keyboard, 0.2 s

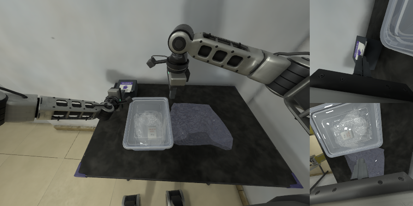R 71 319 331, 0 100 0, -1 0 100, 0. L -184 438 481, 10 34 94, 0 94 -34, 0. Base. Head -5 48. Camera 526, 0 74 67, 100 0 0

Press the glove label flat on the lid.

L> r7 w1
